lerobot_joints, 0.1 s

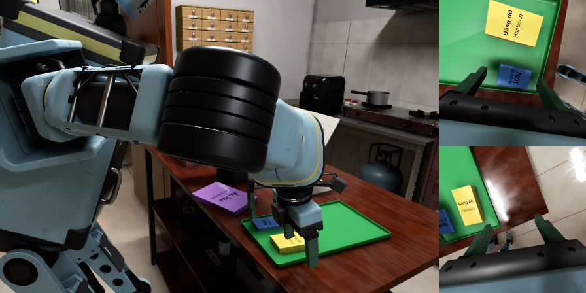R joints 122 49 -122 113 77 -58 58, 482 -238 95, 21 6 -98, 18 -98 -2, 82. L joints 98 14 -98 88 79 -67 -3, 479 -23 52, 4 -20 -98, -98 -20 0, 98. Torso joints 456. Base. Camera 257 -748 481, 10 95 -31, 100 -10 2
{"right_j1.pos": 121.8, "right_j2.pos": 48.7, "right_j3.pos": -121.8, "right_j4.pos": 113.0, "right_j5.pos": 77.3, "right_j6.pos": -57.6, "right_j7.pos": 57.7, "right_grip.pos": 75, "left_j1.pos": 98.4, "left_j2.pos": 14.0, "left_j3.pos": -97.8, "left_j4.pos": 88.0, "left_j5.pos": 79.0, "left_j6.pos": -67.0, "left_j7.pos": -2.7, "left_grip.pos": 89, "t1.pos": 455.9, "forward.pos": 0.0, "left.pos": 0.0, "turn_left.pos": 0.0}

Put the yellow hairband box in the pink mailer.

{"right_j1.pos": 121.8, "right_j2.pos": 48.7, "right_j3.pos": -121.8, "right_j4.pos": 113.0, "right_j5.pos": 77.3, "right_j6.pos": -57.6, "right_j7.pos": 57.7, "right_grip.pos": 75, "left_j1.pos": 97.6, "left_j2.pos": 14.8, "left_j3.pos": -98.3, "left_j4.pos": 88.6, "left_j5.pos": 78.2, "left_j6.pos": -66.3, "left_j7.pos": -2.7, "left_grip.pos": 89, "t1.pos": 455.9, "forward.pos": 0.1, "left.pos": 0.0, "turn_left.pos": 0.0}
